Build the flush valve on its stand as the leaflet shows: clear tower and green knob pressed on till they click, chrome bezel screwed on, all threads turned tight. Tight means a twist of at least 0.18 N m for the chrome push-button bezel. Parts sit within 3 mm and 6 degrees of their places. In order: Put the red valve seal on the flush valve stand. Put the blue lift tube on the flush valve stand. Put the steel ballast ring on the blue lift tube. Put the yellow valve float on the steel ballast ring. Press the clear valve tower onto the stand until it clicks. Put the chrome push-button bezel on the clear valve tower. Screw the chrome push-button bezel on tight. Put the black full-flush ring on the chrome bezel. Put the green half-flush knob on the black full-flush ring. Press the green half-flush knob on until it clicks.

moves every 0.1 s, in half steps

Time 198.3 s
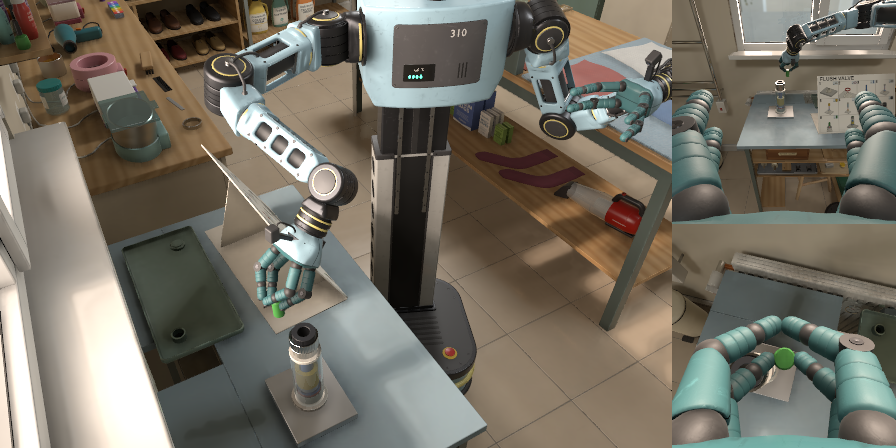C540 R466683418452574453429499571000t519491628i519506627m481516630r481484630e443624500 L620643497412507453453502588112t519566631i519434631m481434631r481566631e634687571

R558498453499454499500
R549504464499462499500
R538512476499472499500
R525514488499482499500
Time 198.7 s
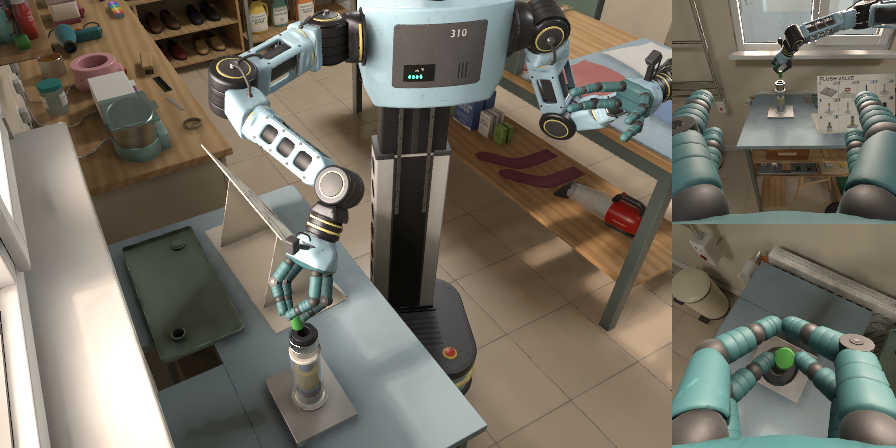C540 R474684412463574444416499555000t519491628i519506627m481516630r481484630e445624498 L620643497412507453453502588112t519566631i519434631m481434631r481566631e634687571

R513510496
hold
hold
R500500503
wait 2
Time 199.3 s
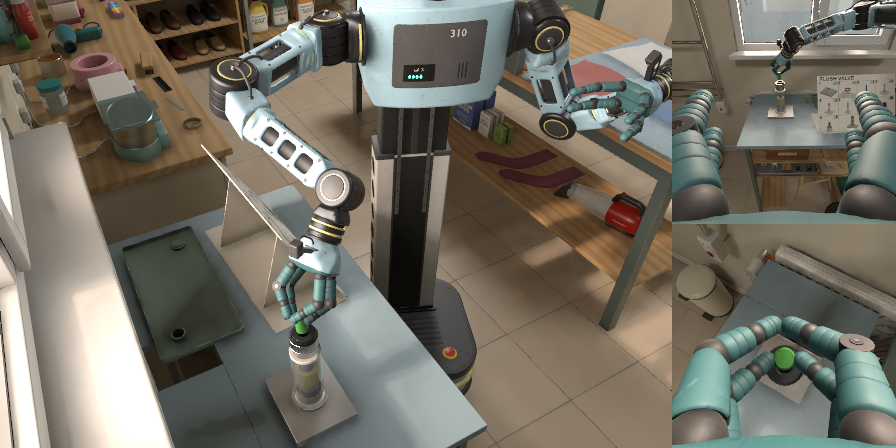C540 R475685411464574443415500553000t519491628i519506627m481516630r481484630e446625498 L620643497412507453453502588112t519566631i519434631m481434631r481566631e634687571

hold
hold
R497498503
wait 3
R503506506
R504514510
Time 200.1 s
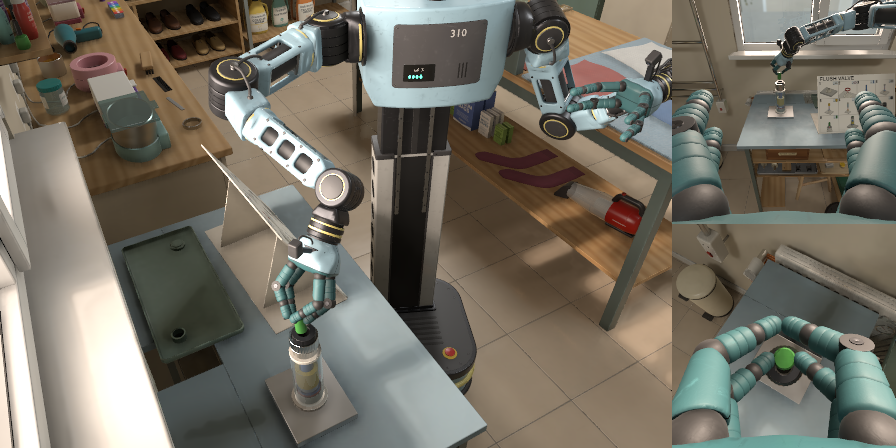C540 R475685411464574443415500553000t519491628i519506627m481516630r481484630e445625498 L620643497412507453453502588112t519566631i519434631m481434631r481566631e634687571

R506520511
R503520508
R501526504
R500530503
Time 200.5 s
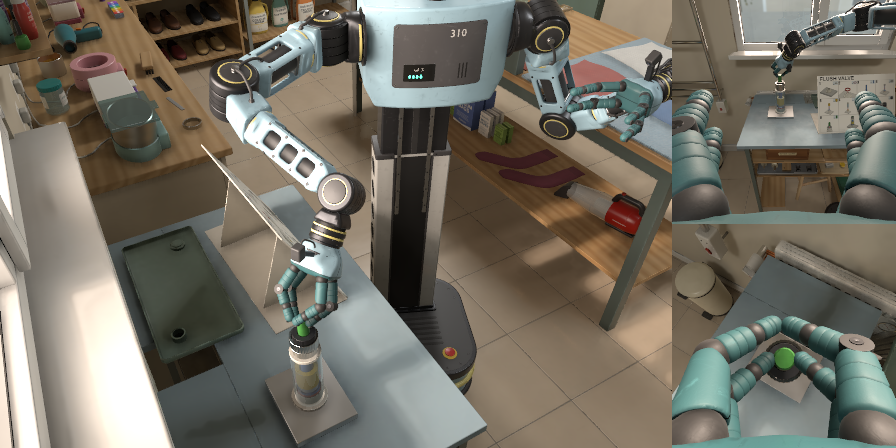C540 R476688412465574443415500553000t519491628i519506627m481516630r481484630e446626498 L620643497412507453453502588112t519566631i519434631m481434631r481566631e634687571

R500532503
R499524501
R499516501
hold
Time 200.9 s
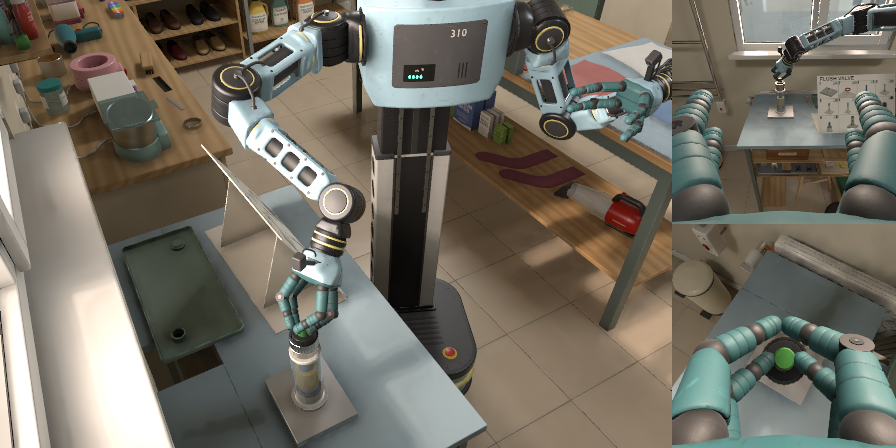C540 R476693412464574443415500553000t519491628i519506627m481516630r481484630e446628498 L620643497412507453453502588112t519566631i519434631m481434631r481566631e634687571

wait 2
R500498503
hold
Rt500499500i500501500m500490496r500510496
Rt500494501i500507502m500496498r500503498
Rt500489502i500514503m500504500r500496500
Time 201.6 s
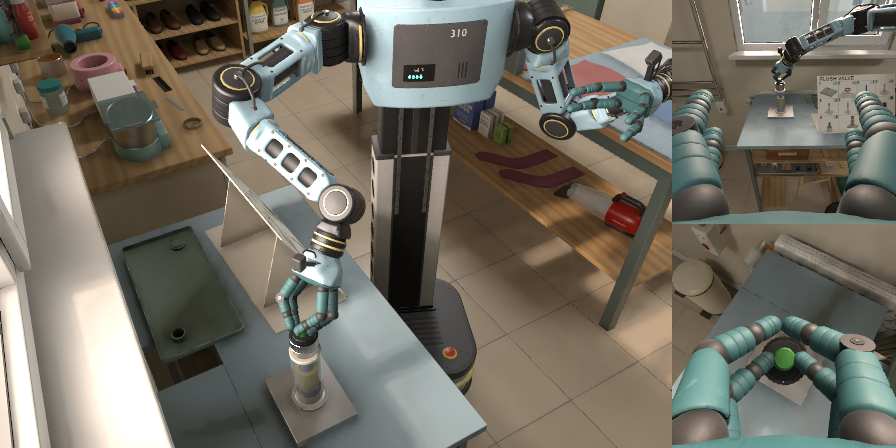C540 R476693412465574443415500553002t519489629i519507627m481516630r481484630e446628498 L620643497412507453453502588112t519566631i519434631m481434631r481566631e634687571

Rt500488502i500515504m500506501r500494501
Rm500507501r500494501
Rm500504501
Rr500498500
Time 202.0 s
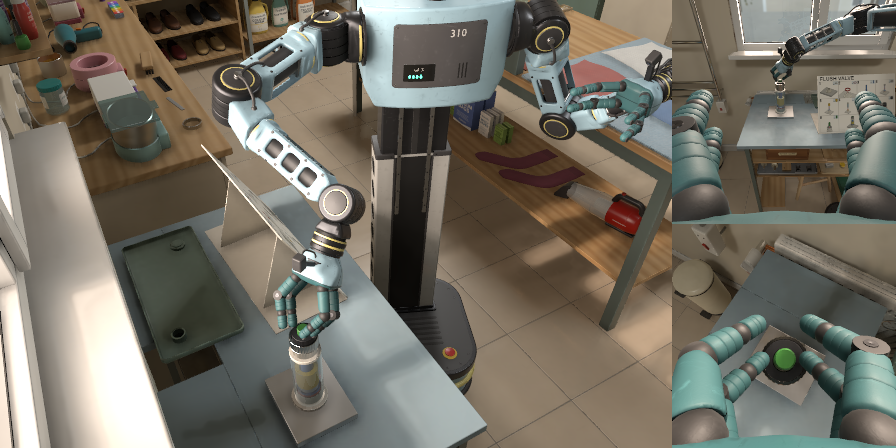C540 R476693412465574443415500553028t519477631i519522631m481523631r481477631e446628498 L620643497412507453453502588112t519566631i519434631m481434631r481566631e634687571

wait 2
R500490503
R500482503
R500474503
R499474501
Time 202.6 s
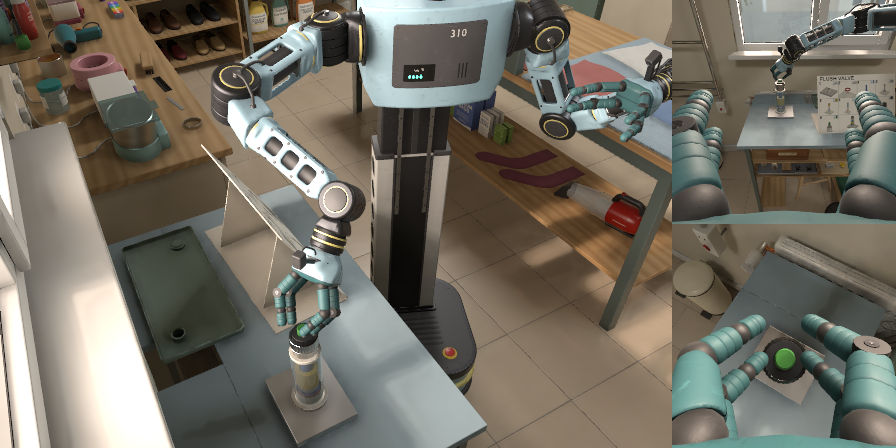C540 R476691412465574443415500553029t519477631i519522631m481523631r481477631e446628498 L620643497412507453453502589112t519566631i519434631m481434631r481566631e634687571

hold
R499488501
hold
hold
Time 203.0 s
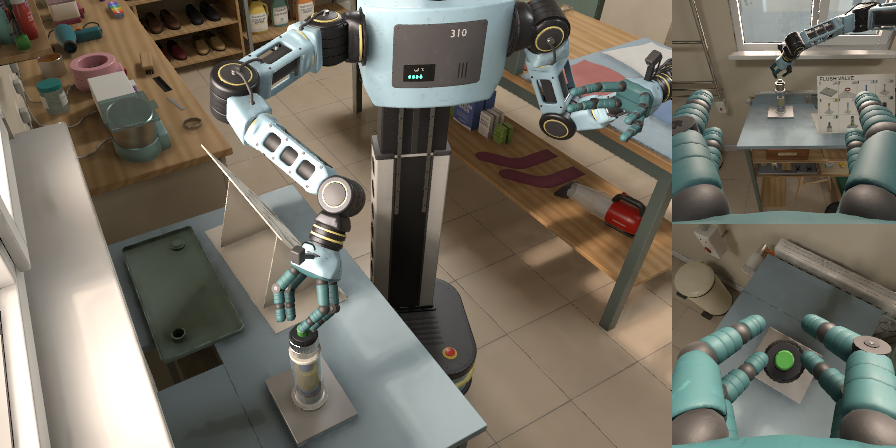C540 R476689412465574443415500553029t519477631i519522631m481523631r481477631e446627498 L620643497412507453453502588112t519566631i519434631m481434631r481566631e634687571

hold
R500500503t500504501i500495500m500494500r500504501
hold
Rt500505500i500494500m500494500r500505500
Rt500506500i500494500m500494500r500506500
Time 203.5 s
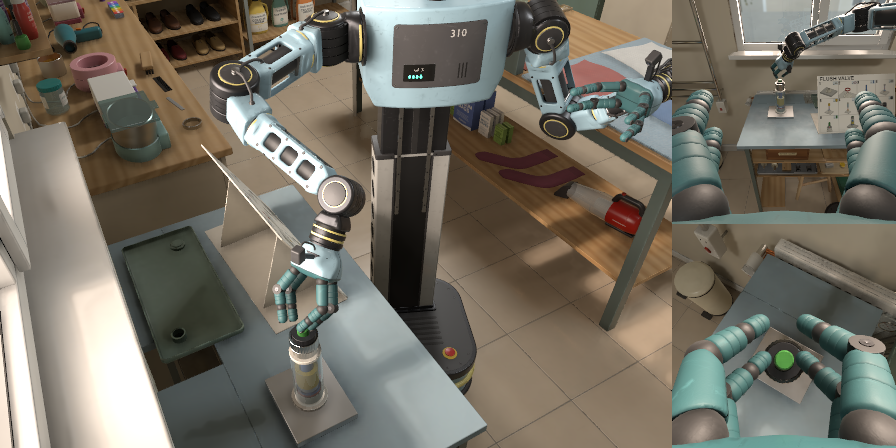C540 R476689412465574443415500553020t519481631i519517631m481518631r481481632e446627498 L620643497412507453453502588112t519566631i519434631m481434631r481566631e634687571

Rt500506500i500495500m500494500r500506500
Rt500506500i500494500m500494500r500506500
Rt500506500i500494500m500494500r500506500
Rt500506500i500494500m500494500r500506500
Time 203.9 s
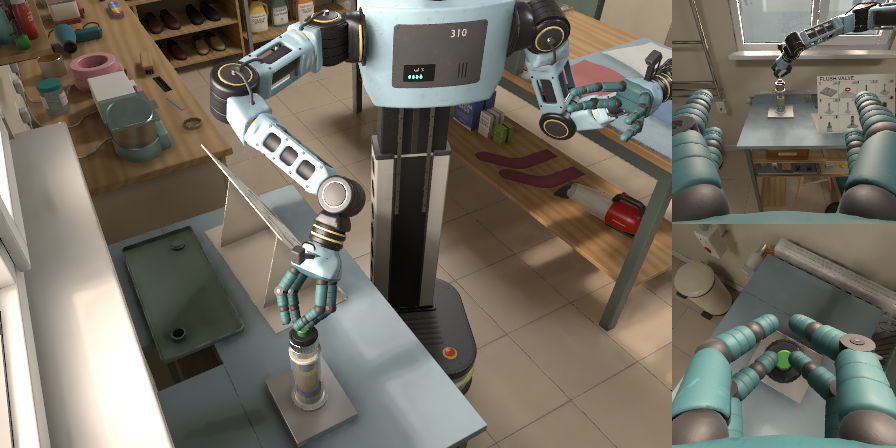C540 R476689412465574443415500553006t519489631i519511631m481511631r481488631e446627498 L620643497412507453453502588112t519566631i519434631m481434631r481566631e634687571

Rt500506500i500494500m500494500r500506500
Rt500505500i500495500m500495500r500506500
Rt500505498i500493497m500493497r500507497
R500506503t500508496i500488494m500488494r500512494
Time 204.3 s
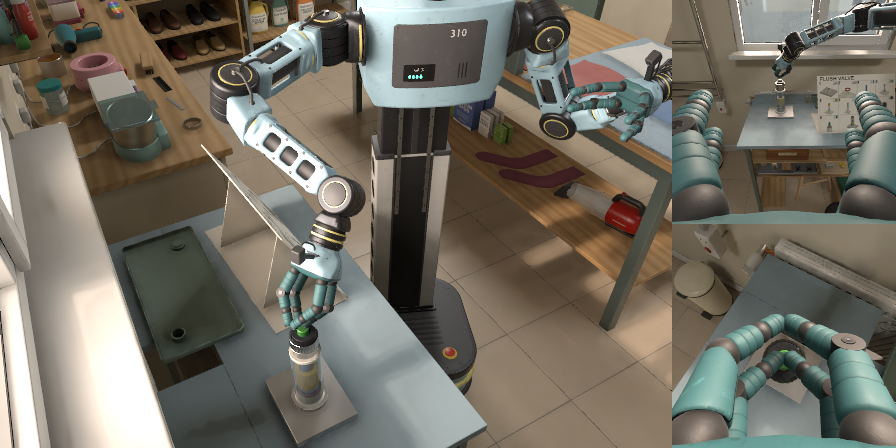C540 R476689412465574443415500553000t519494631i519506632m481506631r481493631e446627498 L620643497412507453453502588112t519566631i519434631m481434631r481566631e634687571

R500514503t500505498i500493497m500494497r500506497
R499518501m500494498r500506498
R497518500r500505498
R497516500t500504498i500494497
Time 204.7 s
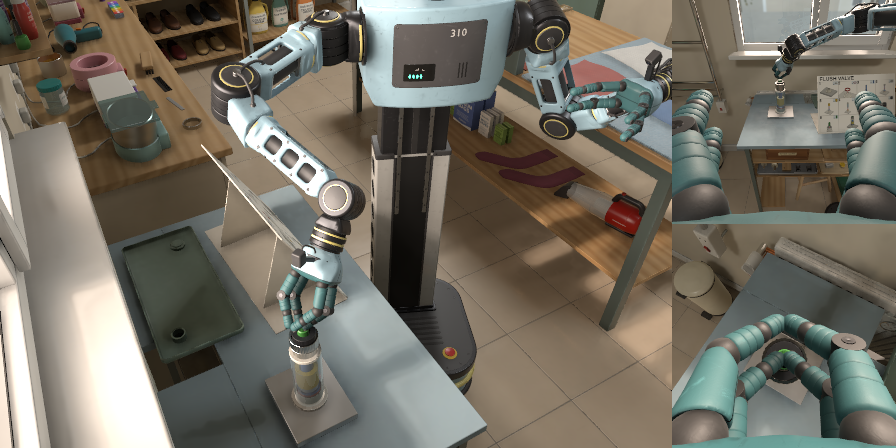C540 R476691412464574443415500553000t519494632i519506632m481505631r481493631e446628498 L620643497412507453453502588112t519566631i519434631m481434631r481566631e634687571

R496522499m500495498
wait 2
R496520499t500503498i500495497r500505498
Rr500504498
Ri500495498m500496498
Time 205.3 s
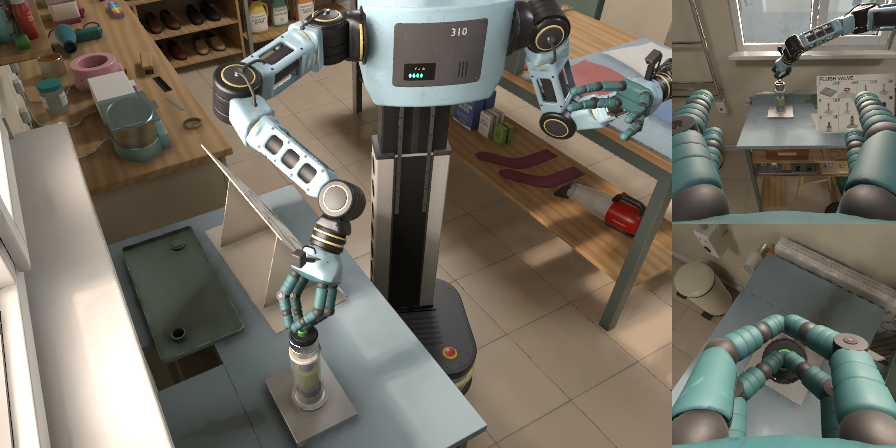C540 R476691412465574443415500553000t519494631i519507631m481506630r481493630e446628498 L620643497412507453453502589112t519566631i519434631m481434631r481566631e634687571

Rt500503499
hold
Rt500502499i500495498
R497516500
R497512500r500503499
R499508501m500496499
R497502503
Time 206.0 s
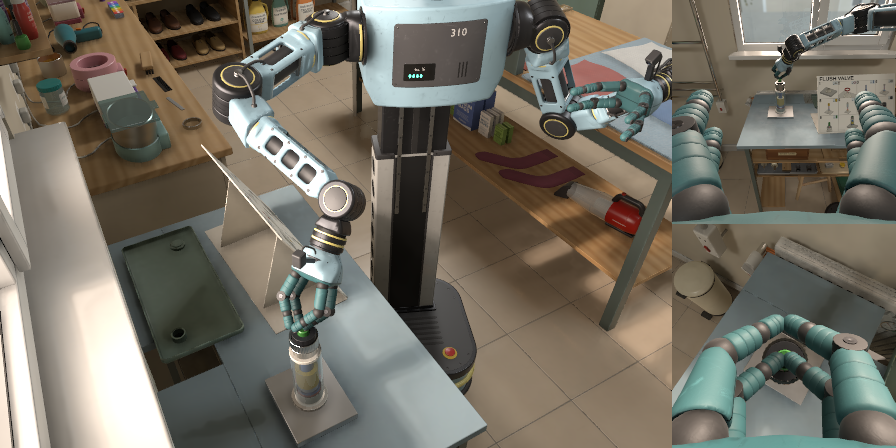C540 R476691412464574443415500553000t519494631i519507631m481506630r481493630e446628498 L620643497412507453453502588112t519566631i519434631m481434631r481566631e634687571

R499496504i500496498
R500490506e497486500
R500488506e499488501 Le501502499
R500488506
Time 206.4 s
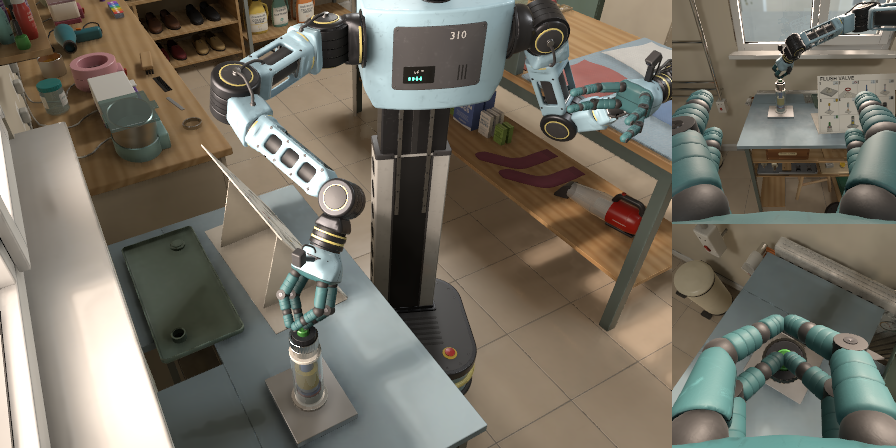C540 R476690412465574443415500553000t519494631i519507631m481506631r481493630e446627498 L620643496412507453453501588112t519566631i519434631m481434631r481566631e634687570

hold
Rm500497498
hold
Rt500502499
Rt500501499i500497498m500497499r500503499
R501494504t500492501i500507501m500507501r500493501
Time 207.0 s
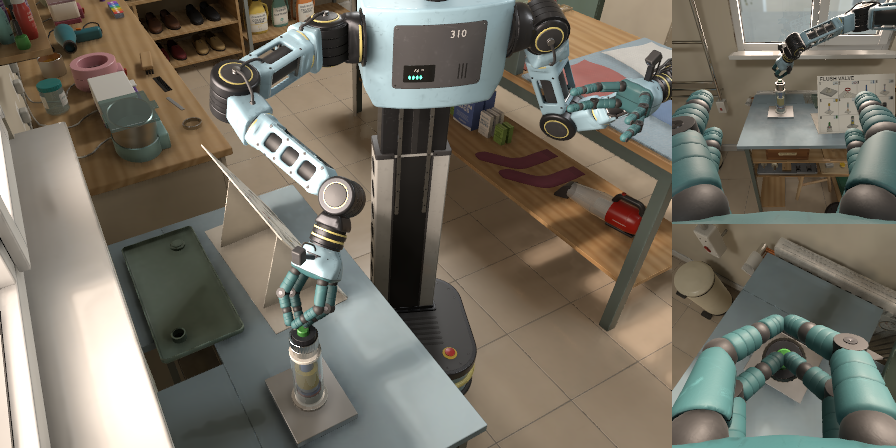C540 R476690413465574443415500553000t519493631i519506631m481506630r481493630e446626498 L620643497412507453453501588112t519566631i519434631m481434631r481566631e634687571

R504492510t500474502i500526502m500526502r500475502
R507492513t500464501i500537501m500537501r500464501
R509496517t500471499i500531499m500531499r500470499
Rt500485498i500518498
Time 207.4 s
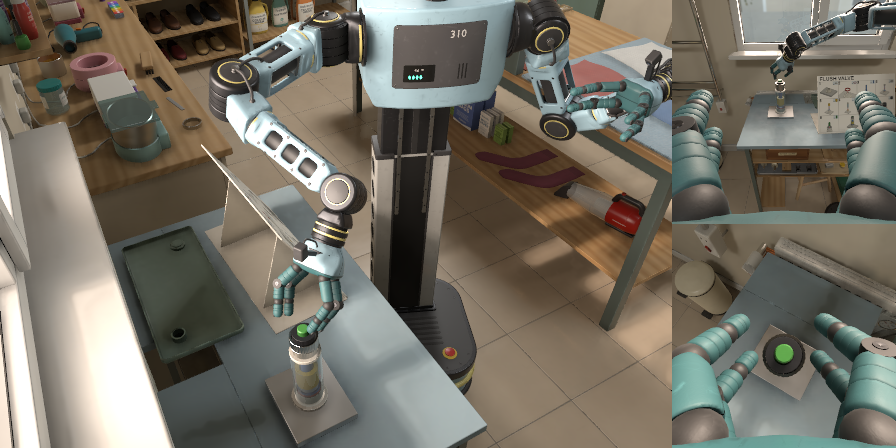C540 R477689414464574443415500553061t519460632i519537632m481537632r481463632e445626498 L620643497412507453453502589112t519566631i519434631m481434631r481566631e634687571

hold
Rt500499500i500502500m500502500
R500500503t500501500r500499500
Rr500501500
Rr500501500
R503492506t500496500i500504500m500504500r500496500
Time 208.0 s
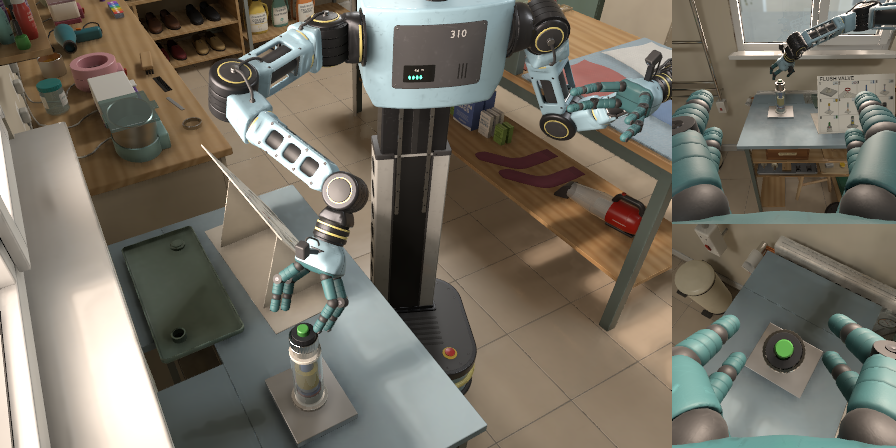C540 R477689415464574443415500553072t519456631i519544631m481544631r481456631e445626498 L620643497412507453453502588112t519566631i519434631m481434631r481566631e634687571

R506482511
R513470524
R526462542
R539460563
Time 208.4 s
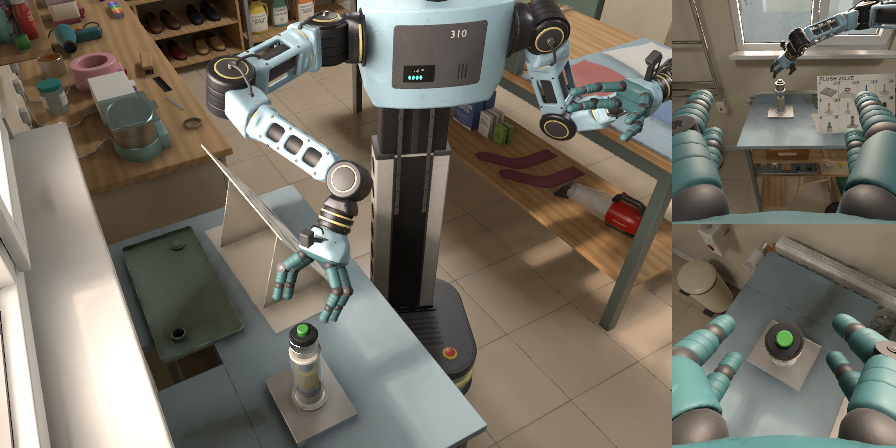C540 R480685419465574443415500553080t519452631i519548631m481548631r481452631e444625499 L620643497412507454453502589112t519566631i519434631m481434631r481566631e634687571

R552462582
R556468589
R553476586
R543482570
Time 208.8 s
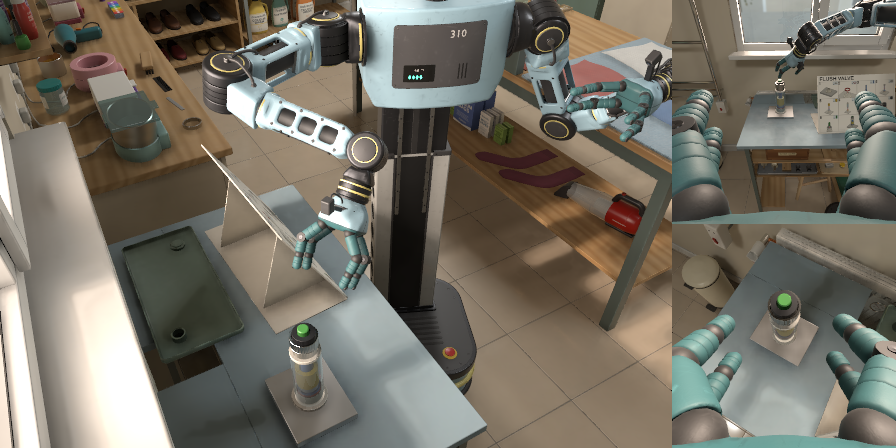C540 R488680433465574443415500552080t519452631i519548631m481548631r481452631e442623501 L620643497412507454454502589112t519566631i519434631m481434631r481566631e634687571

R534488553
R522494535
hold
hold
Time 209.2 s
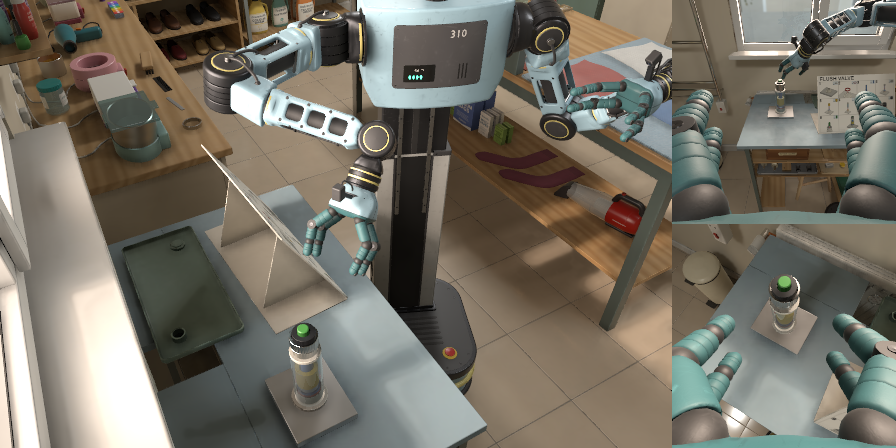C540 R492679438465574443415500553080t519452631i519548631m481548631r481452631e443623500 L620643497412507453453502589112t519566631i519434631m481434631r481566631e634687571

hold
hold
R500498503
hold
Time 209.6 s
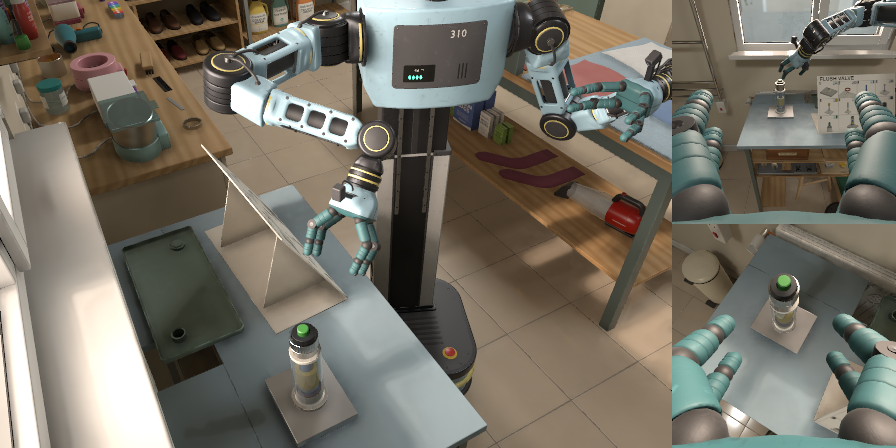C540 R492679438465574443415500553080t519452631i519548631m481548631r481452631e443623500 L620643497412507453453502588112t519566631i519434631m481434631r481566631e634687571

hold
hold
hold
hold
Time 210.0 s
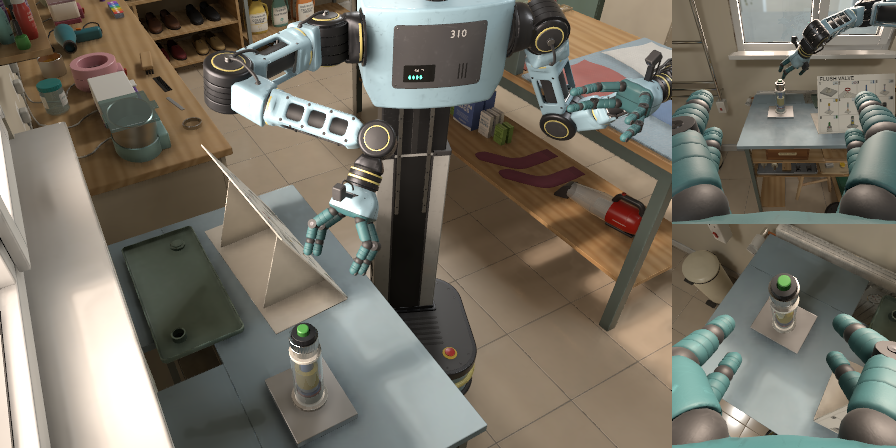C540 R492678438465574443415500553080t519452631i519548631m481548631r481452631e443623500 L620643497412507453453502588112t519566631i519434631m481434631r481566631e634687571

done
